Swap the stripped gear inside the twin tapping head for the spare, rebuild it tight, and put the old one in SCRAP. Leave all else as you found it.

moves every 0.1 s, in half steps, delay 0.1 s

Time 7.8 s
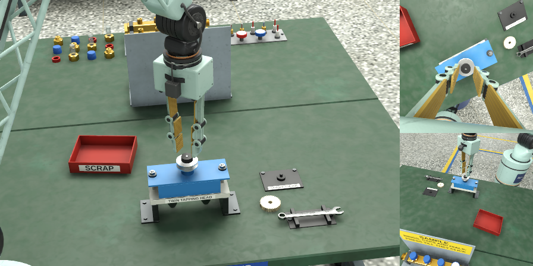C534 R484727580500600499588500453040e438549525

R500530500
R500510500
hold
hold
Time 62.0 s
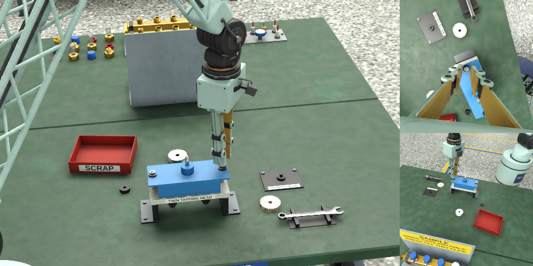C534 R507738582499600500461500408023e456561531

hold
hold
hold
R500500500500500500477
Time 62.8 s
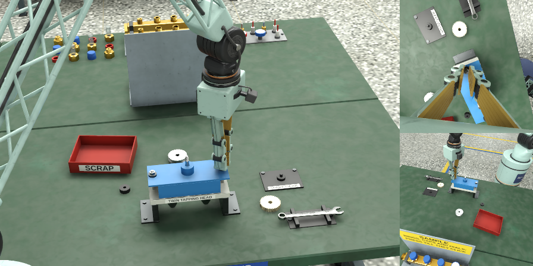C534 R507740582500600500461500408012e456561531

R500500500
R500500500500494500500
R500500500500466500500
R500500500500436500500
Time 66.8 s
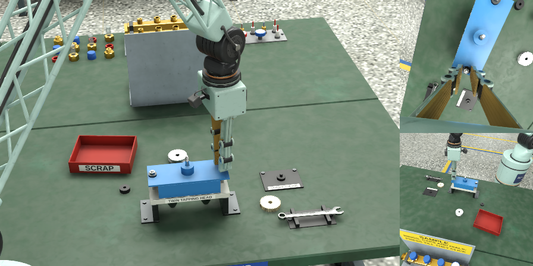C534 R507740582500600500478500597023e456561531

R500500500500580500500
R500500500500580500500
R500500500500580500500
R500500500500580500500
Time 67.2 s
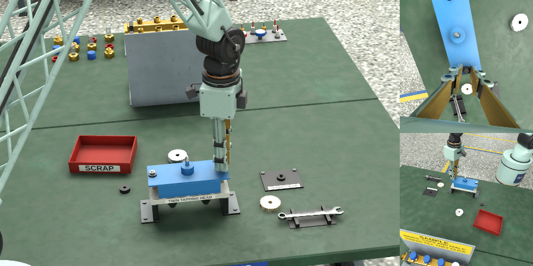C534 R507740582500600500538500592023e456561531

R500500500500580500500
R500500500500582500500
R500500500500580500500
R500500500500580500500
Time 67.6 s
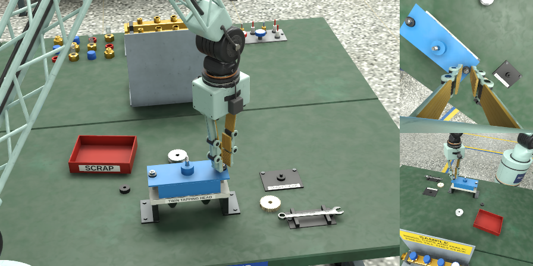C534 R507740582500600500585500553023e456561531

R500500500500580500500
R500500500500580500500
R500500500500580500500
R500500500500580500500
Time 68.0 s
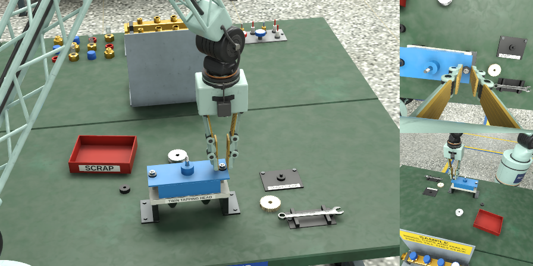C534 R507740582500600500600500494023e456561531

R500500500500580500500
R500500500500582500500
R500500500500580500500
R500500500500580500500
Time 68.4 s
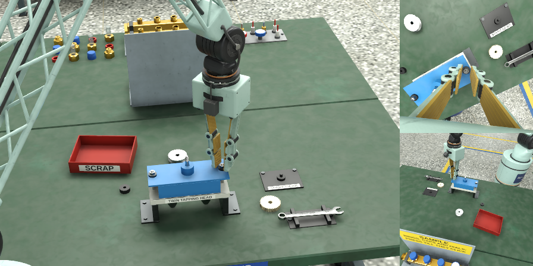C534 R507740582500600500578500438023e456561531

R500500500500582500500
R500500500500580500500
R500500500500580500500
R500500500500580500500
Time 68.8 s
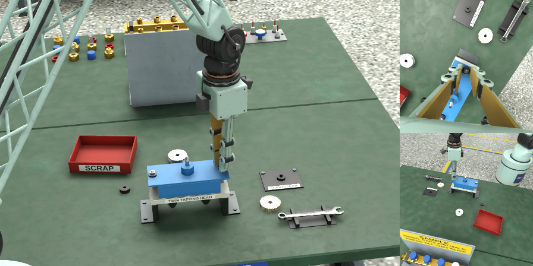C534 R507740582500600499528499404023e456561532

R500502500500580500500
R500502500500580500500
R500500500500580500500
R500498500500582500500
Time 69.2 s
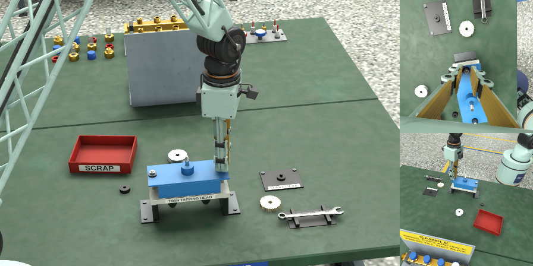C534 R507740582500600499467499406023e457562532

R500500500500580500500
R500500500500580500500
R500500500500580500500
R500500500500582500500
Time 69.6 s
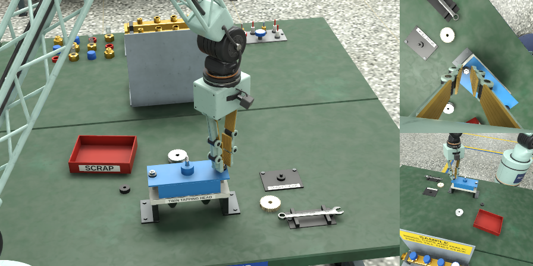C534 R507740582499600500418499442023e457561531

R500500500500580500500
R500500500500580500500
R500500500501566498500
R500500500501548498500
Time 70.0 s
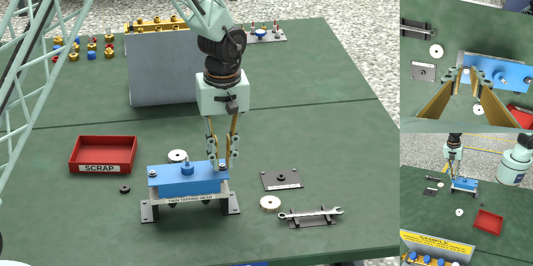C534 R507740582500600500400500496023e457561531

R498500499500528500500
hold
hold
R500500500500500500477
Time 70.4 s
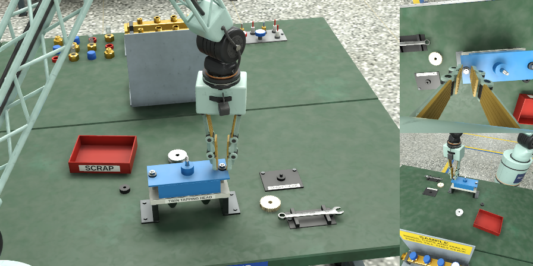C534 R507740582500600500400500509023e456561531

hold
hold
hold
hold
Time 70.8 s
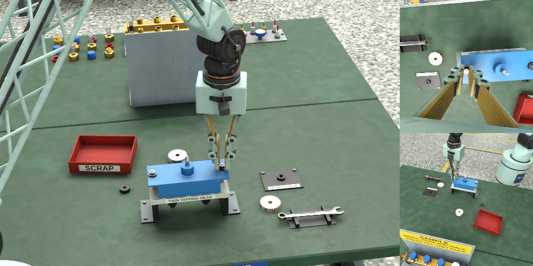C534 R507740582500600500400500509012e456561531

hold
R500500500500498500500
R500500500500474500500
R500500500500444500500
R500500500500426500500
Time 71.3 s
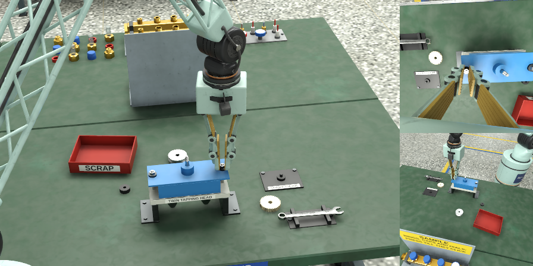C534 R507740582500600500400500495012e457561531

R500500500500422500500
R500500500500420500500
R500500500500420500500
R500500500500420500500
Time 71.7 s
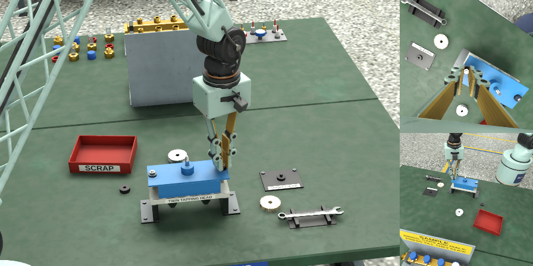C534 R507740582500600500420500439012e456561531

R500500500500420500500
R500500500500422500500
R500500500500422500500
R500500500500422500500
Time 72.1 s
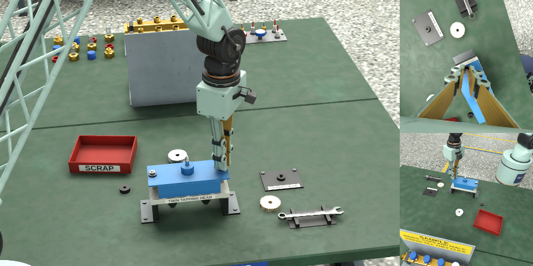C534 R507740582500600500469500405012e456561531

R500500500500420500500
R500500500500420500500
R500500500500422500500
R500500500500420500500
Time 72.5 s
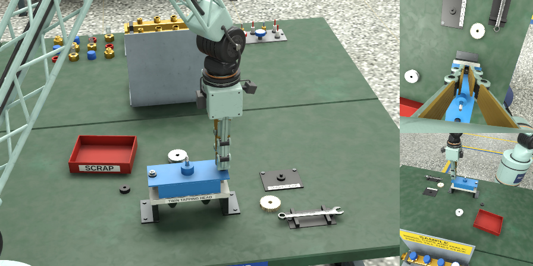C534 R507740582500600500529500404012e456561531

R500500500500420500500
R500500500500422500500
R500500500500422500500
R500500500500420500500
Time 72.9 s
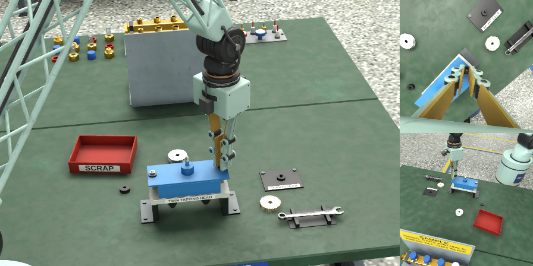C534 R507740582500600500578500438012e456561531

R500500500500420500500
R500500500500420500500
R500500500500422500500
R500500500500422500500
